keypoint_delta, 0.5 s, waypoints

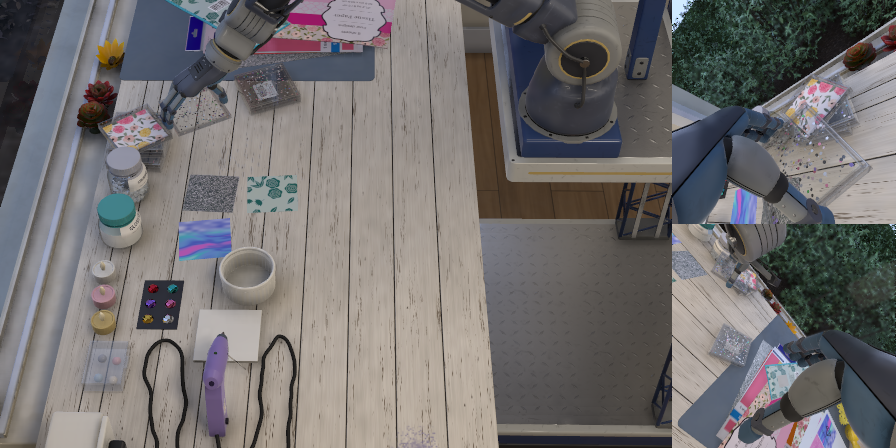R 4 1150 1675, 0 100 0, -100 0 2, 81, tips 13 -10 103, 18 89 104, 3 90 105, -11 90 102. L -274 1317 1482, -9 100 3, 89 7 44, 81, tips 13 19 99, 17 -90 104, 3 -90 105, -10 -90 102. Camera 1416, -1 74 67, 100 2 0

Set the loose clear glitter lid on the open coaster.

R500500500 L401509498488499514500498494t498496502i500503501m501502500r500502500
